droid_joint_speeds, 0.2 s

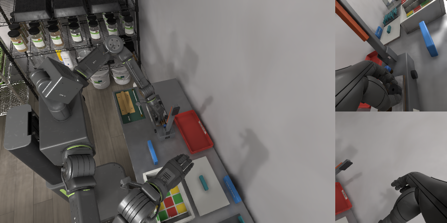R joints 149 96 -93 113 112 -75 0, 380 -372 1342, 44 24 -87, 76 41 50, 81, tips 13 -10 103, 18 89 104, 3 90 105, -11 90 102, -24 88 86. L joints 116 31 -146 109 90 -8 14, 489 92 935, 0 1 -100, -51 86 1, 16, tips 14 -25 104, 21 -55 106, 6 -53 105, -9 -36 47, -18 -35 43. Torso joints 757. Base. Camera 233 -575 1978, 26 54 -80, 93 -35 7

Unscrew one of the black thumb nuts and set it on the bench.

[0.00, 0.00, 0.01, 0.00, 0.00, -0.01, 0.00, 0.00, 0.000, 0.000, 0.000, 0.000, 0.000, 0.000, 0.000, 0.000, 0.000, 0.000, 0.000, 0.000, 0.000, 0.000, 0.000, -0.33, 0.33, 0.53, 0.19, -1.16, -0.70, 1.28, 0.99, 0.000, 0.000, 0.000, 0.000, 0.000, 0.000, 0.000, 0.000, 0.000, 0.000, 0.000, 0.000, 0.000, 0.000, 0.000, -0.001, 0.000, 0.000, 0.00]
